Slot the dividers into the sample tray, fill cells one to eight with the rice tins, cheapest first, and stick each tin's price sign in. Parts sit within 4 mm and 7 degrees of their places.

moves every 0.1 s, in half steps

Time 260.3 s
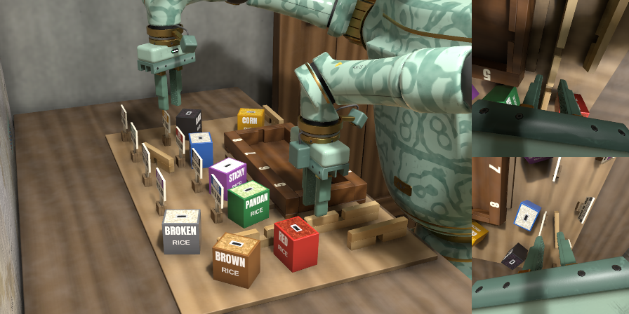C525 R465603523501600500432501427024e504548584 L533623458500600500538500408028e577550399

R465548494502530501500
R475546495500522503500
R487540497499514502500
R496524499499508502500
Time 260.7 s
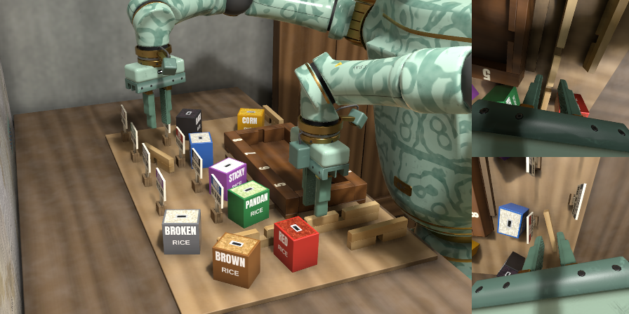C525 R460611523501600500422501437024e502553581 L533623458500600500538500408028e577550399

hold
hold
R504500498
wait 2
R506500500 L504504495
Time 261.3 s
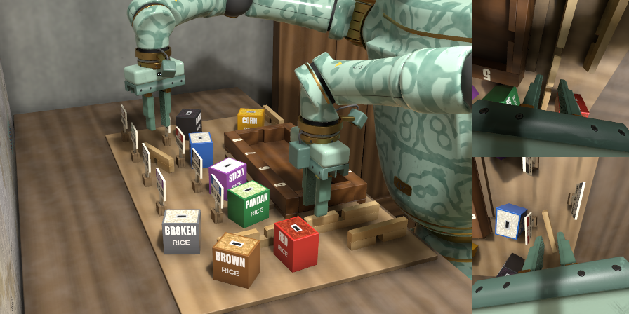C525 R460612522500600500422500438024e502554581 L533623457500600500538500408028e577550399

R507500498 L505504494
hold
hold
hold
L503514497500498500500
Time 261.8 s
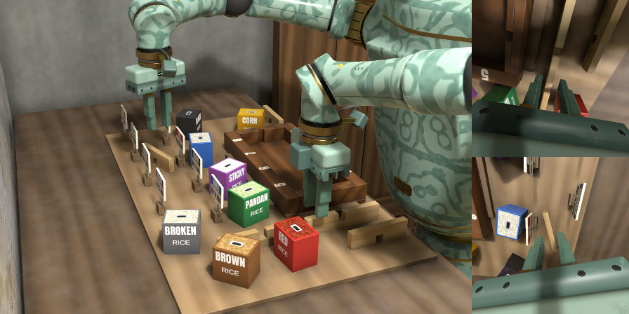C525 R460612522500600500422500438024e502554581 L533623457500600500538500408028e577550399

L503526497
L503534497
L501536498
L501532498
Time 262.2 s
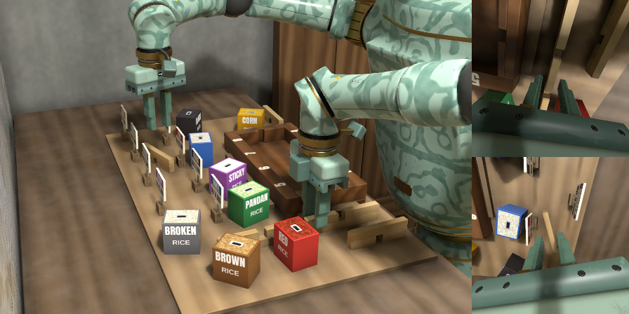C525 R460612522500600500422500438024e502554581 L533629457501600500539500408028e576554399

L503526497
hold
L504506498
hold
